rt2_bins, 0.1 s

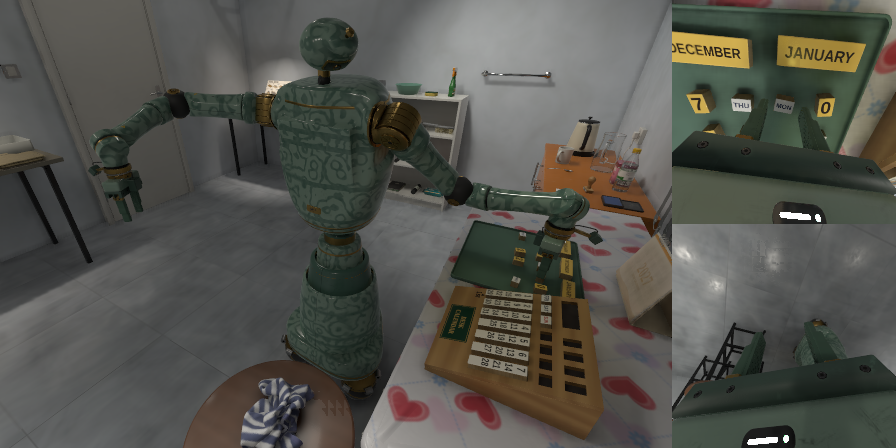R 531 -413 924, 0 0 -100, -81 -58 0, 55. L -74 675 794, 0 0 -100, 99 -11 0, 43. Base. Camera 899 615 1369, -72 -50 -48, -57 82 -1

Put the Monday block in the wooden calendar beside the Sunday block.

0 128 128 128 128 128 128 126 128 128 124 128 128 128 155 128 128 128
